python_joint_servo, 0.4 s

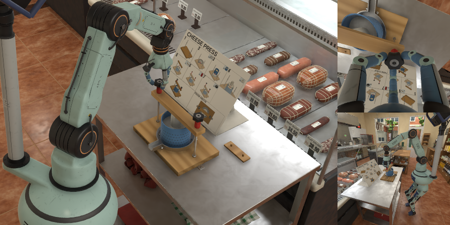R joints 3 18 99 0 55 -55, 478 -29 233, 0 -1 -100, 61 79 -1, 36, tips 0 -26 147, 24 13 147, -22 10 146. Torso joints 282. Base. Camera -874 -773 1388, 68 35 -65, 49 -87 4
arm.servo_j([0.053, 0.319, 1.727, -0.007, 0.964, -0.966])
arm.gripper.move(0.036)
arm.move_thumb(0.000, -0.026, 0.147)
arm.move_index(0.024, 0.013, 0.147)
arm.move_middle(-0.022, 0.010, 0.146)
torso.move(0.282)
base.move(0.000, 0.000, 0.000)

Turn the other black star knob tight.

arm.servo_j([0.048, 0.326, 1.715, 0.000, 0.976, -0.063])
arm.gripper.move(0.021)
arm.move_thumb(0.000, 0.003, 0.132)
arm.move_index(-0.010, -0.003, 0.126)
arm.move_middle(0.009, -0.005, 0.125)
